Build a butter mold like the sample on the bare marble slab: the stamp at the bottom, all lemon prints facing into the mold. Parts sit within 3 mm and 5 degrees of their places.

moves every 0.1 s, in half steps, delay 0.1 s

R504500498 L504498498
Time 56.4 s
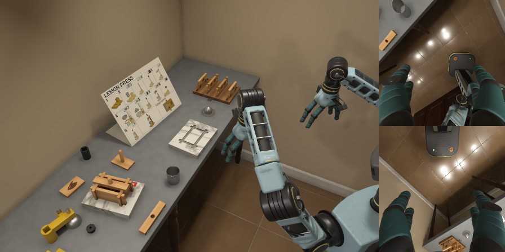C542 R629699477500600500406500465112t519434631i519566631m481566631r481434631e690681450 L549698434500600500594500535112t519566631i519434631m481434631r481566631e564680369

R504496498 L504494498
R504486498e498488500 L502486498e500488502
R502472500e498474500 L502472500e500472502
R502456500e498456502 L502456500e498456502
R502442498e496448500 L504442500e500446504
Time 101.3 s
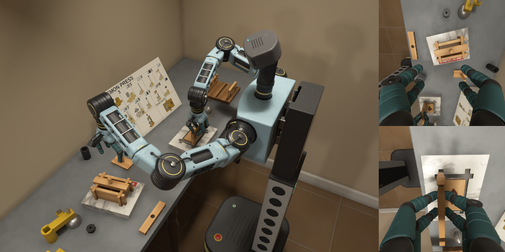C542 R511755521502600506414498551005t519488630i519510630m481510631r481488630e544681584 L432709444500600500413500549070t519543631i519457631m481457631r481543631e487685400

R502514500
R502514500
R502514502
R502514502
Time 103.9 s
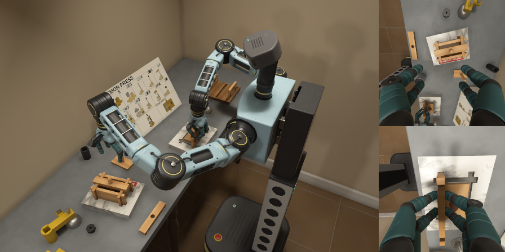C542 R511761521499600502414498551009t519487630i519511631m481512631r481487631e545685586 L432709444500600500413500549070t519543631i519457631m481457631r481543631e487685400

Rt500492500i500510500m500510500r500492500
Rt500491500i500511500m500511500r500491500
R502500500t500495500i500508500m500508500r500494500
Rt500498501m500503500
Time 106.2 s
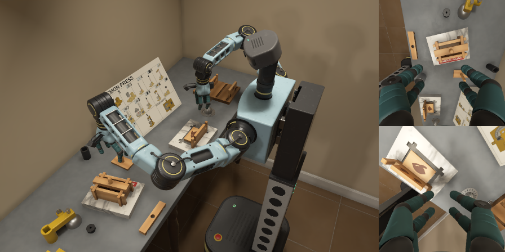C542 R518738556500600500491500600028t519478631i519522631m481522631r481478631e578677607 L432709444500600500413500549070t519543631i519457631m481457631r481543631e487685400

R531500621502586500500
R529500622502586500500e580518518
R529500622500588498500e578518514
R528502620500588498500
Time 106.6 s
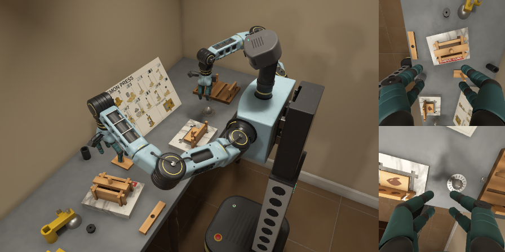C542 R522738575500600500537500593028t519478631i519522631m481522631r481478631e592681610 L432709444500600500413500549070t519543631i519457631m481457631r481543631e487685400

R528502620502588500500
R531502621502586500500
R531500621502586500500
R531500621502588500500
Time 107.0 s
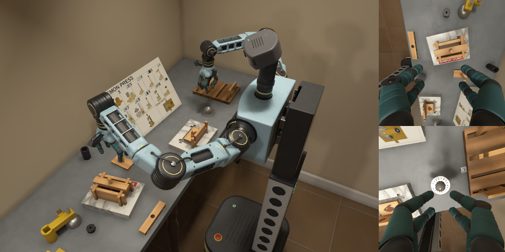C542 R525738591500600499572500570028t519478631i519522631m481522631r481478631e600684611 L432709444500600500413500549070t519543631i519457631m481457631r481543631e487685400

R531500621502588498500
R529502622502588500500
R529500622502586500500
R529500622502586500500e512502499
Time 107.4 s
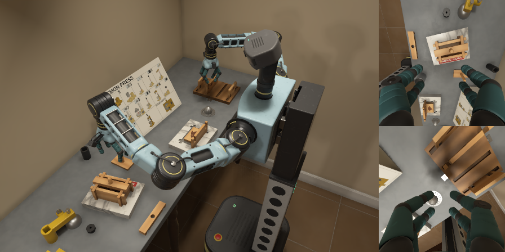C542 R530738613500600499597500524028t519478631i519522631m481522631r481478631e607688611 L432709445500600500413500549070t519543631i519457631m481457631r481543631e487685400

R530500619502586500500
R530504619502586500500
R528514618502582500500
R527532606502570498500
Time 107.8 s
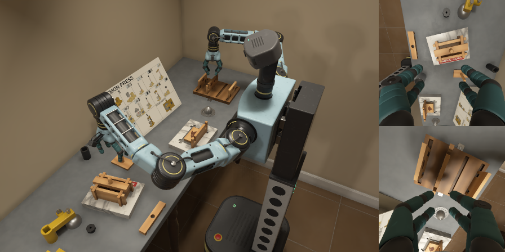C542 R534738629500600499599500483028t519478631i519522631m481522631r481478631e608688611 L432709445500600500413500549070t519543631i519457631m481457631r481543631e487685400

R520556576504548498500
R512570543504528500500
R506564517
R505548506
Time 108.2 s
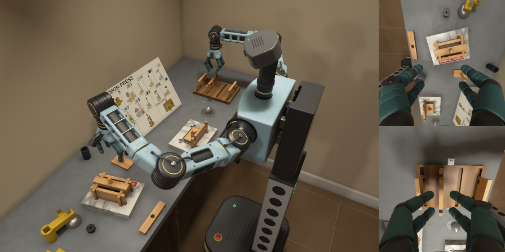C542 R537747644500600499588499453028t519478631i519522631m481522631r481478631e607690612 L432709445500600500413500549070t519543631i519457631m481457631r481543631e487685400

hold
hold
hold
hold
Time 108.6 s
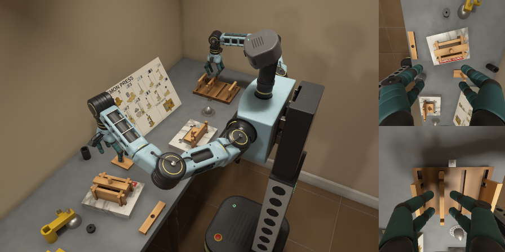C542 R537751644500600500588500452028t519478631i519522631m481522631r481478631e607691612 L432709445500600500413500549070t519543631i519457631m481457631r481543631e487685400

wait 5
R500500498
hold
hold
R502498498
hold
hold
R502506498
R502518498
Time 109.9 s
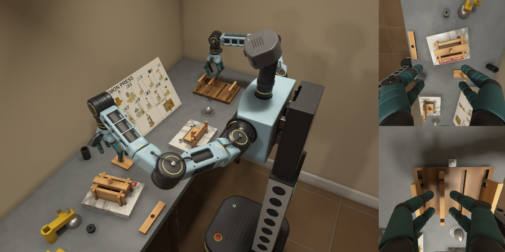C542 R537752644500600500588500452028t519478631i519522631m481522631r481478631e607691612 L432709445500600500413500549070t519543631i519457631m481457631r481543631e487685400

R502534498
R502544498
R502550498
R502550498
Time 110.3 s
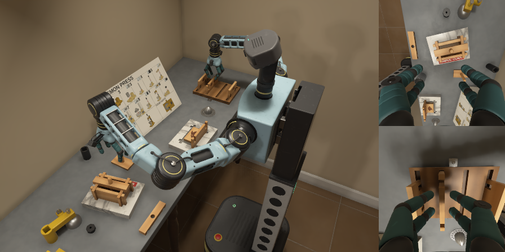C542 R537758644500600500588500452028t519478631i519522631m481522631r481478631e606692612 L432709445500600500413500549070t519543631i519457631m481457631r481543631e487685400

R502540498500500500500
R502528500
R502516500
hold
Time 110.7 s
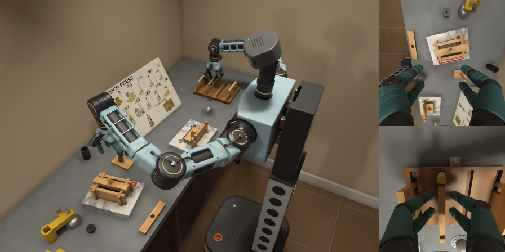C542 R537763644500600500588500452028t519478631i519522631m481522631r481478631e605693612 L432709445500600500413500549070t519543631i519457631m481457631r481543631e487685400

hold
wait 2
Rt500505500i500496500m500495500r500506500
hold
Rt500505500i500496500m500495500r500506500
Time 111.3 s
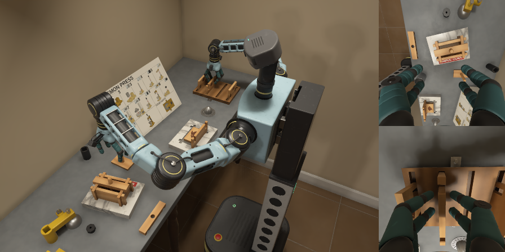C542 R537764644500600500588500452024t519480631i519521631m481520631r481480632e605693612 L432709445500600500413500549070t519543631i519457631m481457631r481543631e487685400

Rt500506500i500496500m500495500r500506500
Rt500505500i500496500m500495500r500506500
Rt500506500i500496500m500495500r500506500
Rt500506500i500496500m500495500r500506500
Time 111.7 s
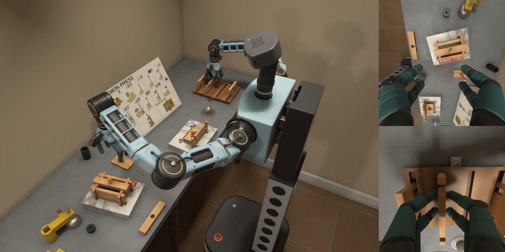C542 R537764644500600500588500452013t519487631i519516631m481514631r481487632e605693612 L432709445500600500413500549070t519543631i519457631m481457631r481543631e487685400

Rt500503500i500496501m500499500r500501500
Rt500500499i500498500m500500499
Rt500509496i500488495m500485494r500515493
Rt500518491i500476487m500473486r500527485
Rt500524487i500468480m500465479r500535477
